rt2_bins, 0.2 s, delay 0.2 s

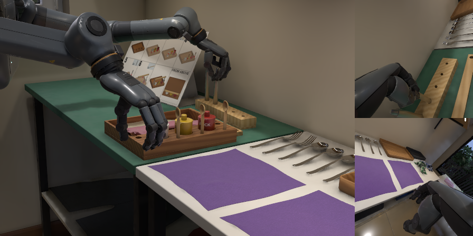R 412 -489 956, 0 -1 -100, 76 -65 0, 55, tips 16 11 124, 27 82 125, 6 83 125, -16 83 121. L 765 167 932, 4 2 -100, -98 19 -4, 1, tips 17 -38 123, 24 -48 122, 6 -61 125, -13 -42 57. Base. Camera 294 -1378 1264, 20 94 -29, 98 -21 2

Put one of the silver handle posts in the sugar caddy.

0 128 128 128 128 128 128 107 128 128 128 128 128 128 128 128 128 128 128 128 128 128 133 128 128 128 255 128 128 128 128 128 128 128 128 128 128 128 128 128 128 128
